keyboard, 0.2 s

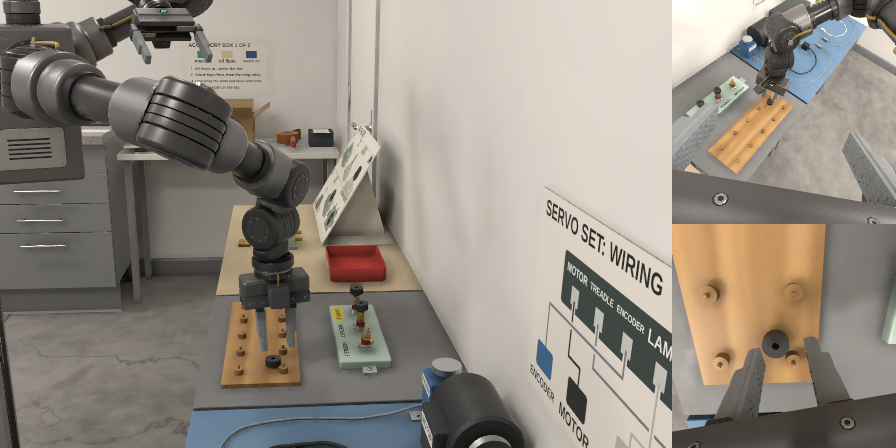R -96 534 1112, 3 100 1, 96 -3 29, 36. L -301 79 1403, 43 58 -69, -85 0 -53, 110. Camera 1389, 0 28 96, 100 -1 0

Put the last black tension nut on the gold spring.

R> a5 f6 s2 q1 j1
